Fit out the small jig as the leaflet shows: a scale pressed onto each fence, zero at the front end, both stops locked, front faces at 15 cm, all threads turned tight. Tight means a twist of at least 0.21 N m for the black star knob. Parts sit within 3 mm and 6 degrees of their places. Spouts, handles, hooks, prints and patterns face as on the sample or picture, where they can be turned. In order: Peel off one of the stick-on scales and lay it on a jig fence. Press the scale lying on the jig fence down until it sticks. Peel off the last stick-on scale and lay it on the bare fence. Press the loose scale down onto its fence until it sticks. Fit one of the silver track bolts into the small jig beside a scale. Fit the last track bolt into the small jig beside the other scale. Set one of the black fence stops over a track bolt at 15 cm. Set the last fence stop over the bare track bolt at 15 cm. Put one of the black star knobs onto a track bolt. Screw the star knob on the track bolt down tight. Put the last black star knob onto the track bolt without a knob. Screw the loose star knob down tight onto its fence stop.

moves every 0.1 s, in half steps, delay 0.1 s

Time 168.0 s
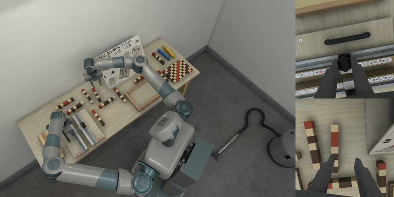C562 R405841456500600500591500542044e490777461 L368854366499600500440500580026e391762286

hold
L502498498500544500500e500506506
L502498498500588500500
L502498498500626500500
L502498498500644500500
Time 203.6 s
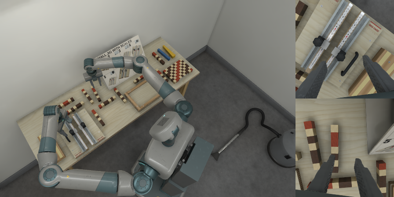C562 R405841456500600500591500542044e490777461 L372825361501600500486500401080e391759278

done
